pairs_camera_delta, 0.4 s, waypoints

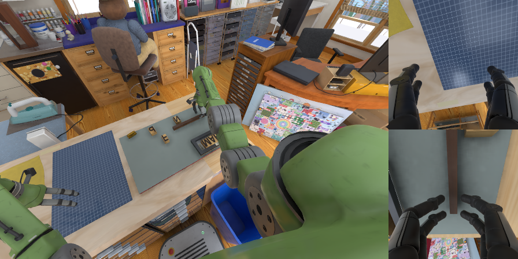R 39 -102 897, 0 63 78, -53 -66 53, 29, tips 18 -23 146, 18 22 146, -18 22 146, -18 -22 145. L -522 275 535, -2 61 79, 96 -20 18, 126, tips 18 74 147, 18 -74 147, -18 -74 147, -18 74 147. Base. Head -26 51. Camera 686, 0 -62 -78

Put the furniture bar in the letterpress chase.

R: position x=-1 y=+10 z=+12 rotation rx=+0.1 ry=+0.0 rz=+0.0 grip=-11 thumb thumb_x=+0 thumb_y=+6 thumb_z=-1 index index_x=+0 index_y=-8 index_z=-1 middle middle_x=+0 middle_y=-7 middle_z=-1 ring ring_x=+0 ring_y=+7 ring_z=-1 | L: position x=+0 y=+0 z=+0 | base forward=+0 left=+0 turn_left=+0.0
